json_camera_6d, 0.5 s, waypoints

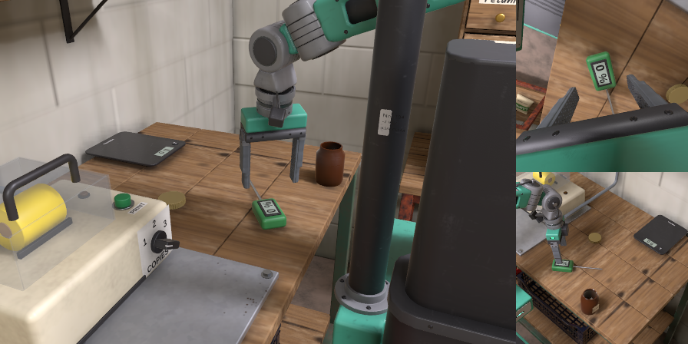R 24 11 909, -3 83 56, -97 11 -22, 86. Camera 503, 0 -90 -44
{"arm": {"position": [0.024, 0.011, 0.909], "rotation": [0.243, 0.548, -0.801, -0.970, 0.110, -0.219], "gripper": 0.086}}

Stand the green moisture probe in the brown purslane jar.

{"arm": {"position": [0.023, 0.058, 0.930], "rotation": [0.265, 0.572, -0.776, -0.963, 0.114, -0.245], "gripper": 0.086}}
